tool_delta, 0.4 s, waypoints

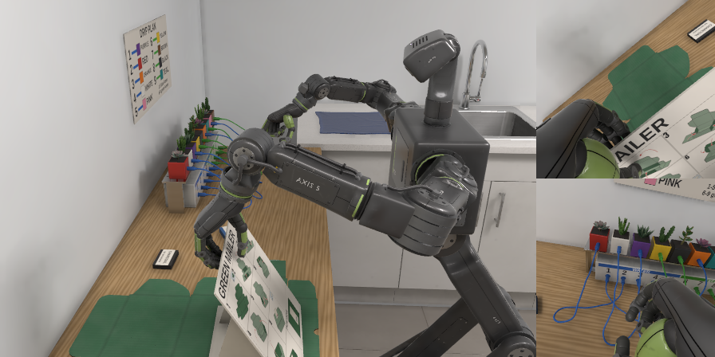R 21 567 1524, -15 90 -41, -94 0 33, 10, tips 17 30 106, 18 65 108, 6 44 74, -10 40 66, -21 39 59. L -73 516 805, 28 96 2, 95 -27 -11, 25, tips 15 -27 124, 21 -67 125, 4 -68 125, -13 -69 122, -28 -71 109. Base. Camera 764, 0 41 91, 100 1 0

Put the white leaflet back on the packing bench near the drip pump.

R500500500t499500500i500500500m500500500r500500499l500500499 L500500500500500500485t500493500i500507500m500510500r500511500l500510500 B500500500
